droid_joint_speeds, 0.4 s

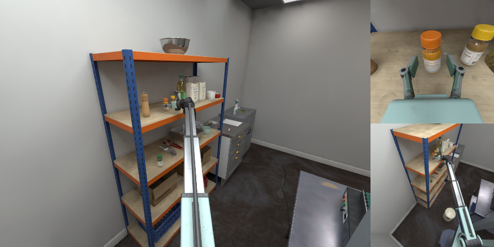R joints 50 106 280 264 64 -57 118, 893 -738 1423, 98 0 -20, 0 -100 0, 66. Torso joints 698. Base. Camera 14 98 1727, 59 -72 -36, -77 -64 0

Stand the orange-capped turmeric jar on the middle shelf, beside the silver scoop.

[-0.03, -0.01, 0.011, 0.011, -0.01, 0.03, 0.00, 0.32, 0.000, 0.000, 0.000, 0.000]
